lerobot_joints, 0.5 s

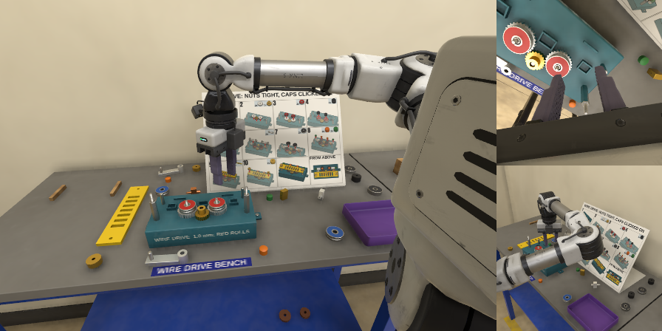R joints 34 104 -81 115 -74 92 32, 629 187 130, 1 0 -100, 77 -63 1, 40. Torso joints 606. Base. Camera 143 184 412, 88 -9 -47, -11 -99 -1
{"j1.pos": 33.8, "j2.pos": 104.2, "j3.pos": -80.8, "j4.pos": 115.0, "j5.pos": -73.6, "j6.pos": 92.2, "j7.pos": 31.9, "grip.pos": 36, "t1.pos": 605.9, "forward.pos": 0.0, "left.pos": 0.0, "turn_left.pos": 0.0}

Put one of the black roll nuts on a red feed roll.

{"j1.pos": 49.5, "j2.pos": 100.7, "j3.pos": -78.1, "j4.pos": 114.7, "j5.pos": -75.5, "j6.pos": 96.5, "j7.pos": 1.8, "grip.pos": 36, "t1.pos": 605.9, "forward.pos": 0.0, "left.pos": 0.0, "turn_left.pos": 0.0}
